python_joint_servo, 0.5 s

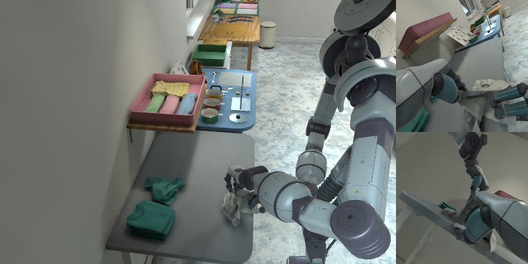R joints 16 18 -79 101 -88 -64 97, 376 182 756, 78 20 -60, 57 16 80, 30, tips 22 33 153, 30 84 154, 6 83 154. L joints 48 72 -71 126 52 -24 5, 473 183 862, 12 -16 -98, -57 80 -20, 0, tips 19 -52 153, 31 -63 155, 4 -62 155. Torso joints 537. Base. Camera 456 1285 1892, 13 -82 -56, -99 -15 -1
right.servo_j([0.281, 0.318, -1.375, 1.755, -1.539, -1.112, 1.698])
right.gripper.move(0.030)
right.move_thumb(0.022, 0.033, 0.153)
right.move_index(0.030, 0.084, 0.154)
right.move_middle(0.006, 0.083, 0.154)
left.servo_j([0.845, 1.248, -1.235, 2.197, 0.902, -0.424, 0.088])
left.gripper.move(0.000)
left.move_thumb(0.019, -0.052, 0.153)
left.move_index(0.031, -0.063, 0.155)
left.move_middle(0.004, -0.062, 0.155)
torso.move(0.537)
base.move(0.000, 0.000, 0.000)

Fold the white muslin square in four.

right.servo_j([0.276, 0.319, -1.377, 1.758, -1.543, -1.115, 1.697])
right.gripper.move(0.017)
right.move_thumb(0.021, 0.039, 0.153)
right.move_index(0.030, 0.076, 0.154)
right.move_middle(0.006, 0.075, 0.154)
left.servo_j([0.844, 1.248, -1.235, 2.197, 0.901, -0.425, 0.090])
left.move_thumb(0.025, -0.085, 0.138)
left.move_index(0.028, -0.041, 0.145)
left.move_middle(0.007, -0.050, 0.149)
